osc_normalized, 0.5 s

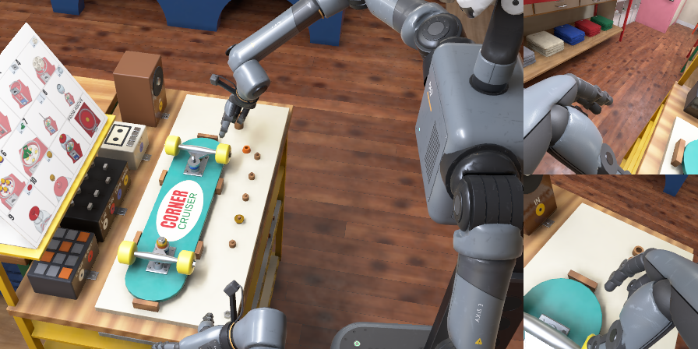R 573 -372 129, 36 29 -89, -7 -94 -34, 37, tips 17 10 124, 27 85 125, 6 43 75, -13 41 66. L 589 289 166, 38 -61 -69, -76 -63 14, 96, tips 17 13 122, 29 -106 123, 6 -107 125, -18 -107 121. Camera 410 937 1313, 3 -69 -72, -100 -6 1

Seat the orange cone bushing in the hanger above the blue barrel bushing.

[-0.374, -0.131, -0.087, -0.253, -0.179, 0.053, 0.60, -0.001, 0.005, 0.000, -0.002, -0.047, 0.000, 0.000, 0.006, 0.001, 0.000, -0.006, -0.001, 0.000, 0.001, 0.000, 0.000, 0.000, 0.000, -1.00, 0.000, 0.000, 0.000, 0.000, 0.000, 0.000, 0.000, 0.000, 0.000, 0.000, 0.000, 0.000]
